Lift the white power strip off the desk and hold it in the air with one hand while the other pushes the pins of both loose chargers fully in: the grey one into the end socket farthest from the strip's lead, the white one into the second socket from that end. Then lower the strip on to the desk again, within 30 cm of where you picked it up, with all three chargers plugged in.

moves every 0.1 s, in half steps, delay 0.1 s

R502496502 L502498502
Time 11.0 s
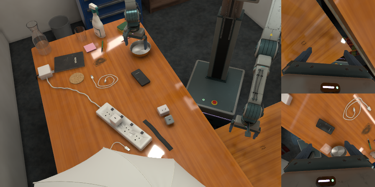C553 R471761534500600500408500538110e472628581 L608817412500600500408500538110e642745495

hold
R502496502498504500500
R502496500496508498500 L502496502
R502496498494516496500
R502496496492524494500
R500494494490532492500
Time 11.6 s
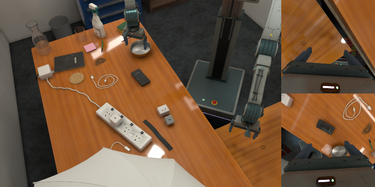C553 R471761533501600499409502541110e472629582 L608817412500600500408500538110e642745495

R500492492488540491500
R498492490483548487500
R495490486481556485500
R493488484479564481500
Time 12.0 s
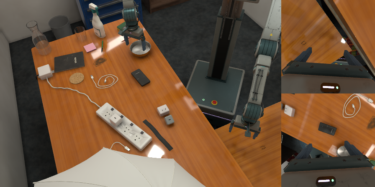C553 R471761532505600492419509558110e469630587 L608817412500600500408500538110e642745495

R489486482477572477500
R487484481475578473500
R485482479474586467500
R481480477472592463500
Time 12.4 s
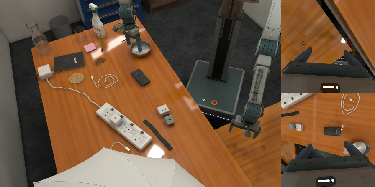C553 R469759529510597477446525581110e466634597 L608817412500600500408500538110e642745495

R477478477472598457500
R473476475470602451500
R469474477469606443500
R463472478467610437500
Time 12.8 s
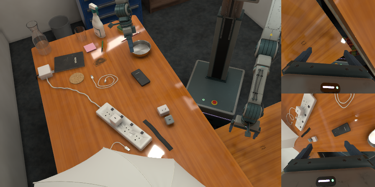C553 R464756524514588454507545589110e461644614 L608816412500600500408500538110e642745495

R457472482467612430500
R451472484464616422500
R447474488464616414500
R444476495461618406500
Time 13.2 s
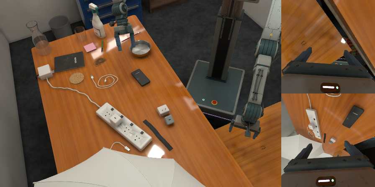C553 R457753521509573432571543556110e460657630 L608816413500600500408500538110e642745495

R440480499459616398500
R436488507455616390500
R436496511452614384500
R437504517448612378500e536648578
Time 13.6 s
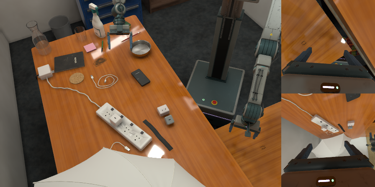C553 R449751520498556418600506501110e462669640 L608816412500600500408500538110e642745495

R441514523446610372500
R445528527442608367500
R453540528437604363500
R463554528433602359500
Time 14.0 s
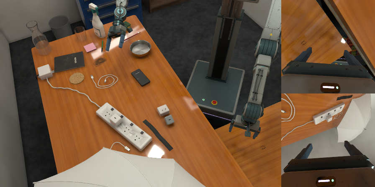C553 R439753522477540411566440456110e467692651 L608816413500600500408500538110e642745495

R475568525429600357500
R489582523427596355500
R505592516425594353500
R520602505423594353500
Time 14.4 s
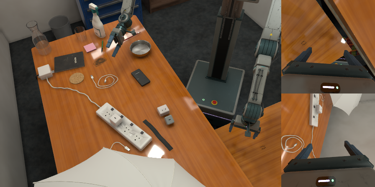C553 R433763526457533416480406473110e478717656 L608816413500600500408500538110e642745495

R538608494423594351500
R553614479425592351500
R568614461427592351500
R581612440435590355500
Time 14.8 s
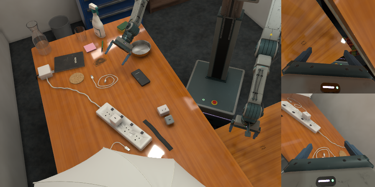C553 R437780526445540427420451533110e493740651 L608816413500600500408500538110e642745495

R594610417447584362500
R601602395464572376500
R602594377485550399500
R598580365506524426500
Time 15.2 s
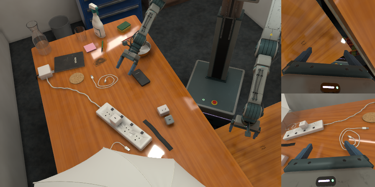C553 R451800513452561437443533575110e512763628 L608816413500600500408500538110e642745495

R588568364524496455500
R578554368537472480500 L502498502
R570542377544454498500
R567528385544442508500
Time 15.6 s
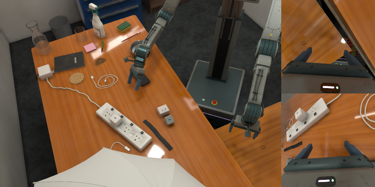C553 R464811492469578446452536580110e521769600 L608817412500600500408500538110e642745495

R567518393543434510500
R569508401539432510500
R572498406535430510500
R576490412530430509500
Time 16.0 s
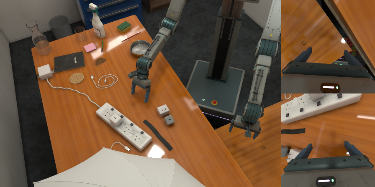C553 R473815476480587455429519568110e524767582 L608817412500600500408500538110e642745495

R578484416528430507500
R580480422526432507500
R581476428524434507500
R581474434520436505500
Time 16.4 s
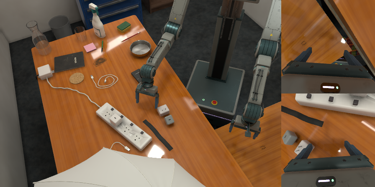C553 R484814463492593465408507539110e528761564 L608817412500600500408500538110e642745495

R577472442518438505500
R574470448516442503500
R568470455514448503500
R564470461512452503500
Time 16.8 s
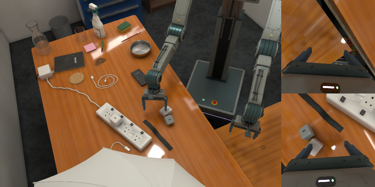C553 R496810453500596473400501506110e532754551 L608817412500600500408500538110e642745495

R557474467512456503500
R551476474510462504500
R543478478508468504500
R535480482506474502500
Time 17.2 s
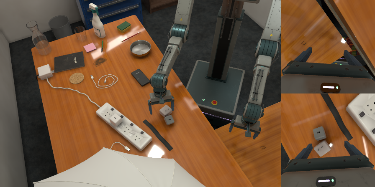C553 R505806447504598481402500482110e536748543 L608817412500600500408500538110e642745495

R527484489504478502500
R520486493504484500500
hold
R506494500
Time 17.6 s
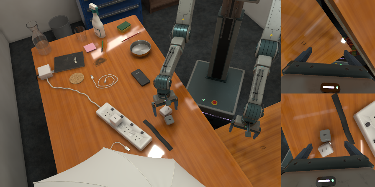C553 R510804444505599484405500469110e538745539 L608817412500600500408500538110e642745495

hold
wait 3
R502496502
R502494504
hold
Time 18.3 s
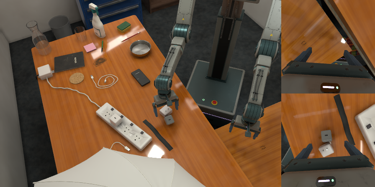C553 R511804444506599485405500467110e538745538 L608817412500600500408500538110e642745495

hold
R500496504
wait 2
R504510500500498500460
R508526494500494500460
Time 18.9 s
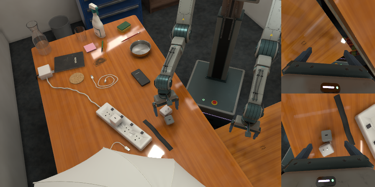C553 R511803444506599485405500467110e538745538 L608817412500600500408500538110e642745495

R513544487498492500460
R515556483498490502500
R513554485498492502460
R510548490
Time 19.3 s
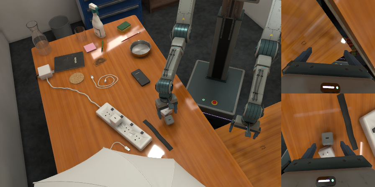C553 R512810442506599485407500464071e538743536 L608817412500600500408500538110e642745495

R506538494
R504530496
hold
R502508502
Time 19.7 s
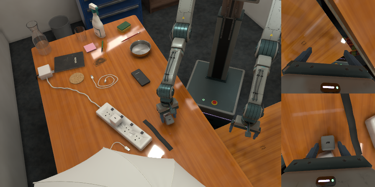C553 R513817440506599485408500462064e537738533 L608817412500600500408500538110e642745495

hold
R502498504500500500460
R502496504500500500460
R500496504500500500460
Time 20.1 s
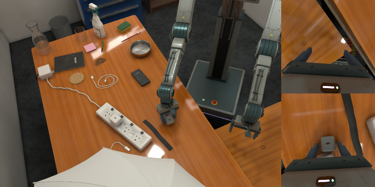C553 R513818440506599485408500462064e537737532 L608817412500600500408500538110e642745495

R500496504
R500496504500500500460
R500496504500500500490
R500496504500500500490
R500496504500500500490
hold
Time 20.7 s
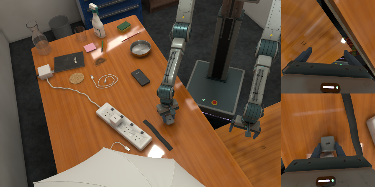C553 R513818440506599485408500462043e537737531 L608817412500600500408500538110e642745495

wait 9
R500476508500498500500
R501454514500494500500
R499422524498486500500
R498404538500480500500
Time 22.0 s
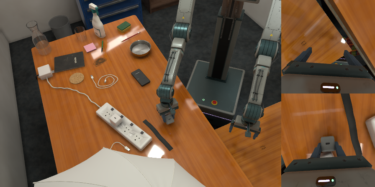C553 R513816440506599485408500461043e537739533 L608817412500600500408500538110e642745495

R495412554500468500500
R491436568500460500500
R490466579500452500500
R488484581500450500500
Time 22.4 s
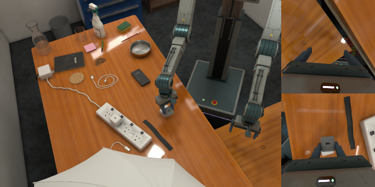C553 R513803447508599485414499449043e539748541 L608817412500600500408500538110e642745495

R488492583502448500500
R488496583502450500500
R488496583502450500500
R490498583500450498500
